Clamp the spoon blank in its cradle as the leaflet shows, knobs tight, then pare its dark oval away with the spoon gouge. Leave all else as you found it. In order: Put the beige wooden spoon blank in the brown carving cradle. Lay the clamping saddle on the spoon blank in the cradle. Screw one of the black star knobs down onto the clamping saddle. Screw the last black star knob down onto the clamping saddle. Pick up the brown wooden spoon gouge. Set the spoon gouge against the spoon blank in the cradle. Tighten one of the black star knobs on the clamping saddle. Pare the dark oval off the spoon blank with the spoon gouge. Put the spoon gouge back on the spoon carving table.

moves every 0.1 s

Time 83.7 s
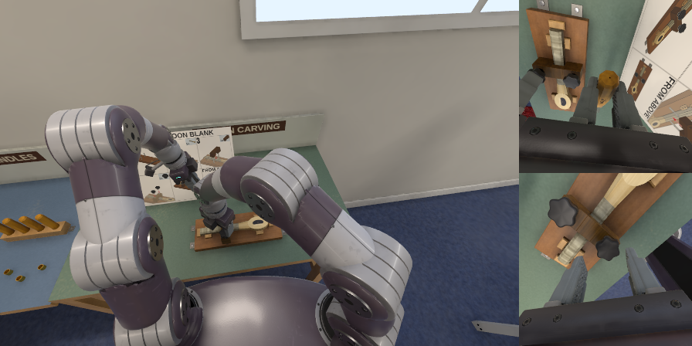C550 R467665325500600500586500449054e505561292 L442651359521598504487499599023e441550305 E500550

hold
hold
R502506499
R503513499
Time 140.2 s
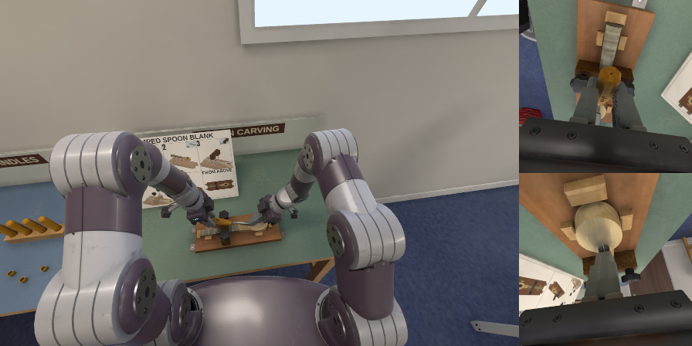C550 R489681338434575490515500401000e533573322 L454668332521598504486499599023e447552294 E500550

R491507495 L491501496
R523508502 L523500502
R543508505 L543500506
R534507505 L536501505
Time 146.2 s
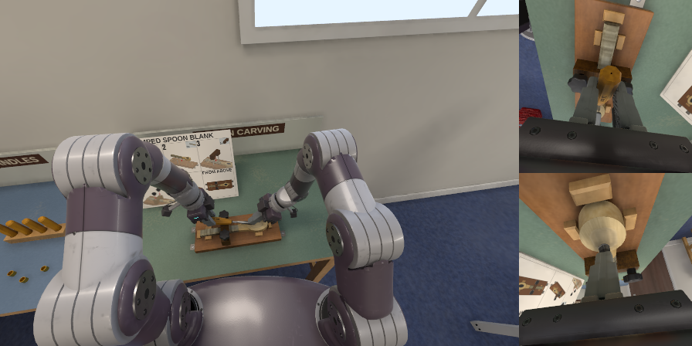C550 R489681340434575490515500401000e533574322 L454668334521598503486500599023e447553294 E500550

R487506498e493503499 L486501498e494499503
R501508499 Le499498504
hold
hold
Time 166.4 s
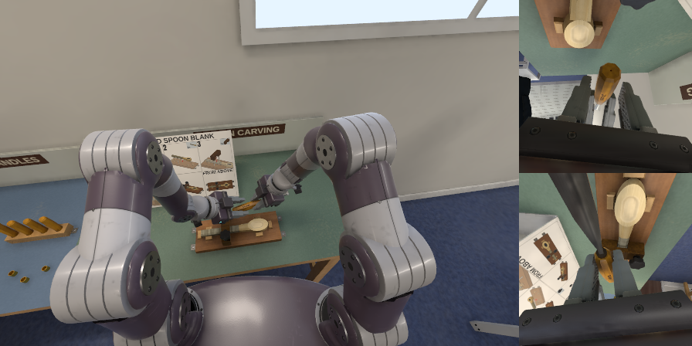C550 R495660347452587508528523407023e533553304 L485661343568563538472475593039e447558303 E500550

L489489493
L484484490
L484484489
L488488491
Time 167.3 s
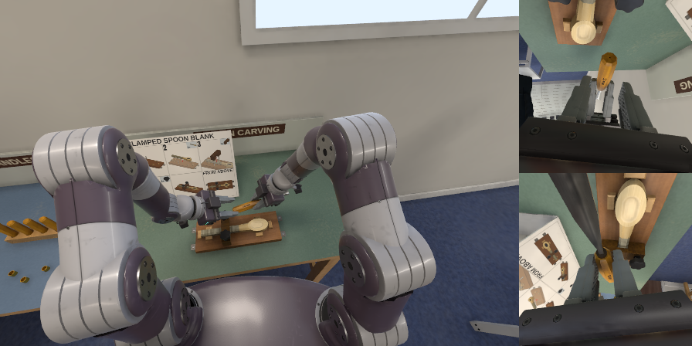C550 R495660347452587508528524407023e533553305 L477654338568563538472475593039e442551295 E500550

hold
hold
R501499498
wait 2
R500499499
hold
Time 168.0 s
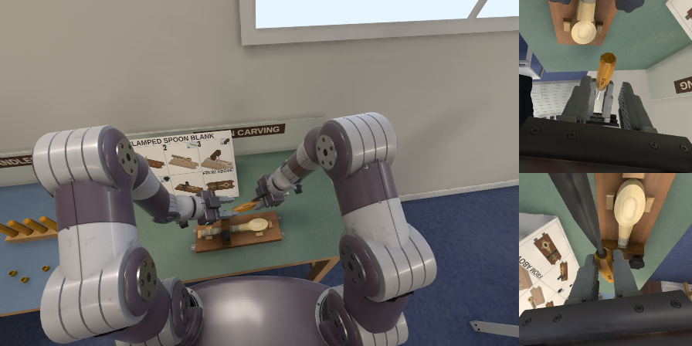C550 R495660347452587508528524407023e533553304 L477654338568563538472475593039e442551295 E500550

R501499501500501500500 L500498498
R503500509500506500500 L497492497
R505502520499513500500 L493484495500500500511
R508505533498520500500 L489475490
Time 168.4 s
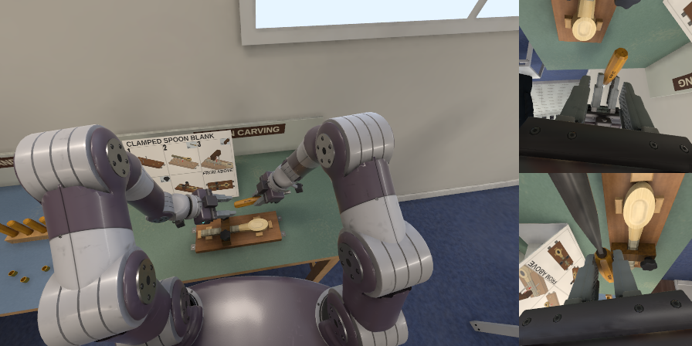C550 R497660353453587513515522404023e533554306 L475649337568563538472475593050e442549292 E500550

R511507542497525500500 L484468484500501501500
R512508548497528500500 L480464478
R513510550498530501500 L479464475
R513512550499530502500 L482471477500500500500
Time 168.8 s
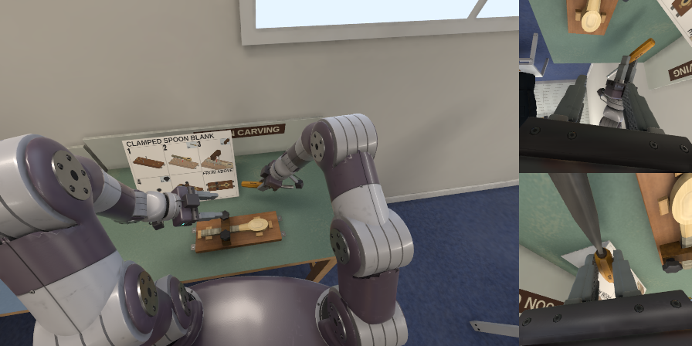C550 R502665374460588527474517405023e533560315 L466634328567563538472474593050e443539275 E500550

R513514551499531504500 L487479482
R513517551500530505500 L494489490500500499500
R513520551500530506500
R512522551501529507500
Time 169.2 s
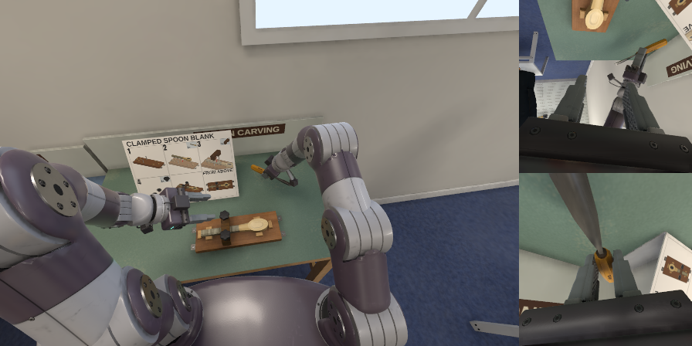C550 R508673396468585542434512426023e533572325 L463630325568563538471474592050e445537268 E500550

R512523550501529508500
R513524548502528508500
R512525545503526508500
R508526536503520507500
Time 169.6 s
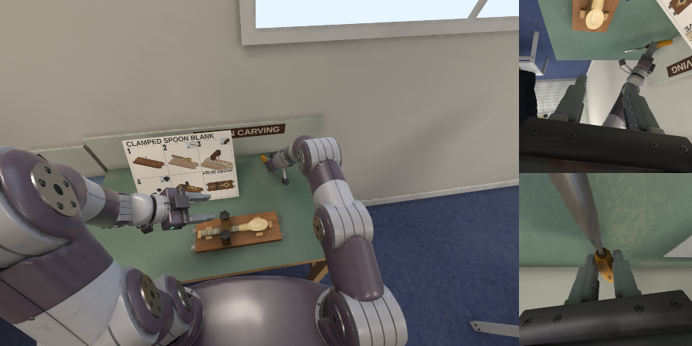C550 R513685416477581554410503457023e533589334 L463630324568563538472475592050e445537268 E500550

R505526525502513505500 L500499499
R502523514501507503500
R500518506
R499512501
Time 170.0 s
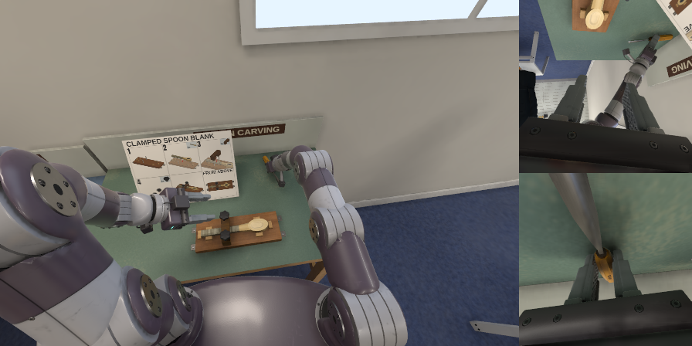C550 R514694421479579557406500465023e533602337 L463630324568563538472475592050e445537268 E500550

R500507499
R500504498
hold
hold
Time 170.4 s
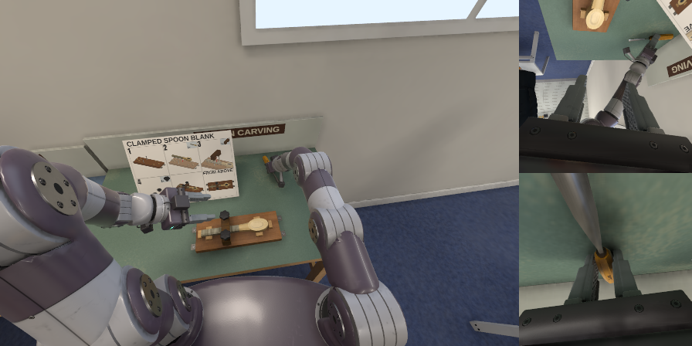C550 R514694423479579558406500465023e533604338 L463630325568563538472475592050e445537269 E500550

hold
hold
L501499500
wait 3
R500505497
R500506497499500500525
hold
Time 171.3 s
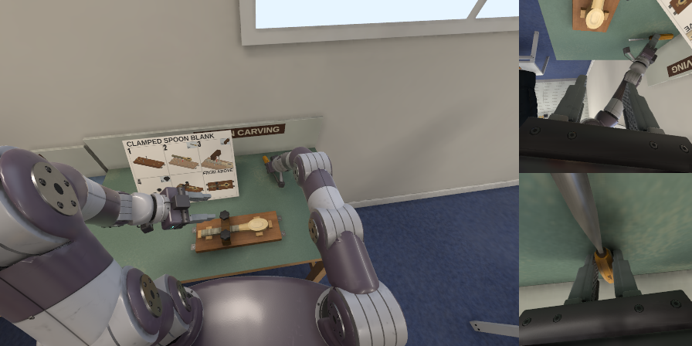C550 R514694423479579558406500465028e533604338 L463630325568563538472474592050e445537269 E500550

hold
hold
R505505499
R505499497
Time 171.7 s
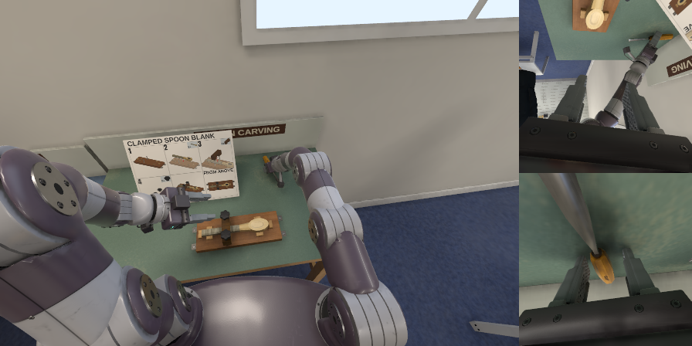C550 R513694422478579558406500465047e533604338 L463630325568563538472475592050e445537269 E500550

R506490493
R506477487
R506467480501499500500
R507463472
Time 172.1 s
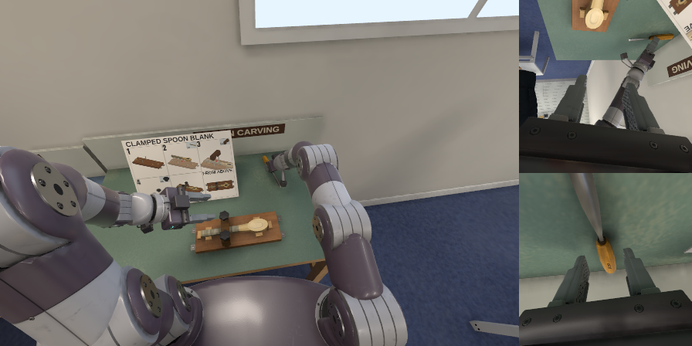C550 R515687417478579558406500465048e534593334 L463630324568563538472475592050e445537268 E500550

R508463467
R508469469
R506477475
R503488485499500500500
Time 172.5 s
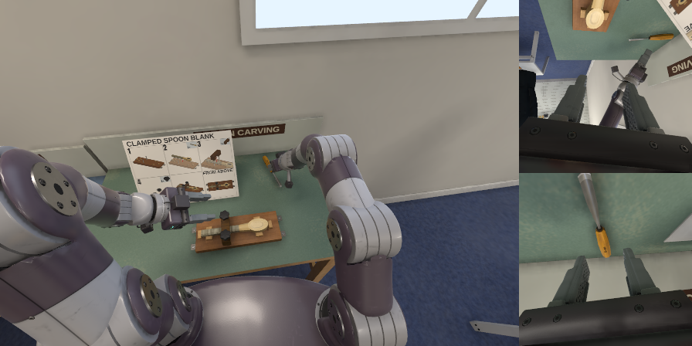C550 R518673405478579558406500465048e536579325 L463630325568563538472475592050e445537269 E500550

hold
hold
hold
L501499499
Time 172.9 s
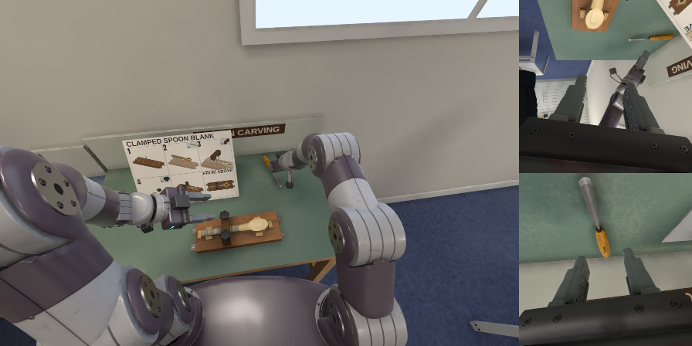C550 R518673404479579557406500465048e536577324 L463630325568563538472475592050e445537268 E500550

hold
R501499499
hold
hold
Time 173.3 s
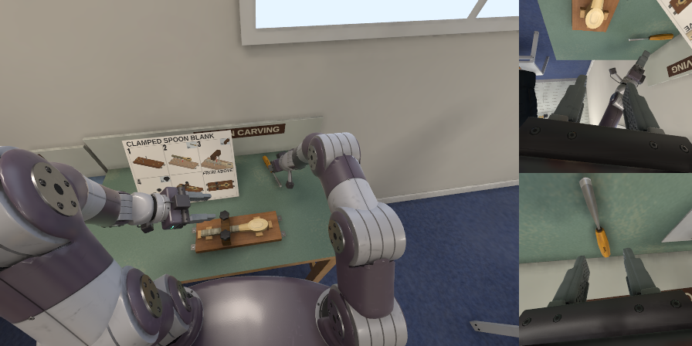C550 R519673404478579557406500465048e536577324 L463630325568563538472475592050e445537268 E500550

hold
hold
hold
hold
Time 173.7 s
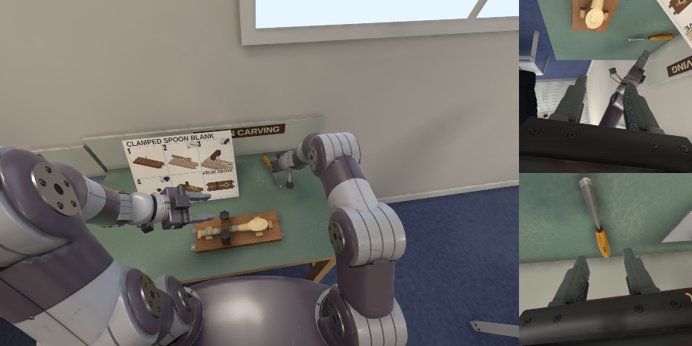C550 R519673404478579557406500465048e536577324 L463630325568563538472475592050e445537268 E500550

done
